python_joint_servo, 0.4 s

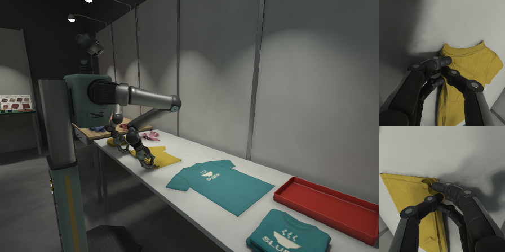R joints 84 16 -141 138 -79 -65 43, 323 -181 27, 47 -1 -89, -89 0 -47, 0, tips 0 -6 143, 23 -7 141, 0 11 148, -23 -4 144. L joints 76 31 -129 138 -81 -69 25, 324 188 25, 47 0 -88, 88 -1 47, 0, tips 0 7 144, 23 7 141, 0 -11 148, -23 0 145. Torso joints 778. Base. Camera -231 -1149 533, 66 72 -22, 74 -67 1
right.servo_j([1.460, 0.271, -2.455, 2.416, -1.388, -1.137, 0.755])
right.gripper.move(0.000)
right.move_thumb(0.000, -0.006, 0.143)
right.move_index(0.023, -0.007, 0.141)
right.move_middle(0.000, 0.011, 0.148)
right.move_ring(-0.023, -0.004, 0.144)
left.servo_j([1.322, 0.539, -2.257, 2.414, -1.407, -1.206, 0.438])
left.gripper.move(0.000)
left.move_thumb(0.000, 0.007, 0.144)
left.move_index(0.023, 0.007, 0.141)
left.move_middle(0.000, -0.011, 0.148)
left.move_ring(-0.023, 0.000, 0.145)
torso.move(0.778)
base.move(0.000, 0.000, 0.000)

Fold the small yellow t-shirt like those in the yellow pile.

right.servo_j([1.466, 0.270, -2.450, 2.425, -1.394, -1.117, 0.758])
right.gripper.move(0.011)
right.move_thumb(0.000, -0.019, 0.144)
right.move_index(0.023, 0.019, 0.147)
right.move_middle(0.000, 0.019, 0.147)
right.move_ring(-0.023, 0.018, 0.147)
left.servo_j([1.326, 0.542, -2.253, 2.422, -1.408, -1.192, 0.437])
left.gripper.move(0.010)
left.move_thumb(0.000, 0.018, 0.144)
left.move_index(0.023, -0.016, 0.146)
left.move_middle(0.000, -0.020, 0.147)
left.move_ring(-0.023, -0.014, 0.146)
